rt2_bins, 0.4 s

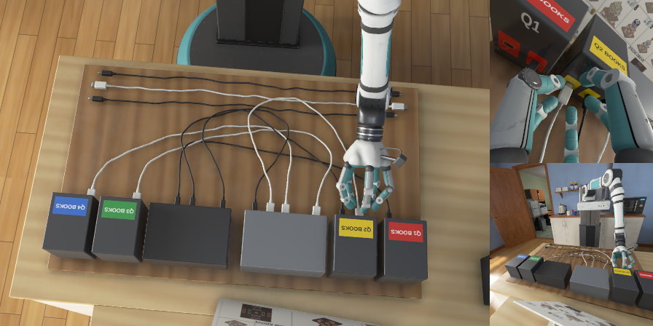R 712 281 78, 88 0 -47, -15 -95 -27, 40, tips 0 -28 146, 30 -10 147, 16 23 146, -17 23 147, -27 -9 146. Base. Camera 1075 31 1412, -31 -2 -95, -7 100 0

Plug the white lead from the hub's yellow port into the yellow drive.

0 121 129 113 129 134 128 190 128 128 128 127 128 128 128 128 128 128 128 128 128 128 128 128 128 128
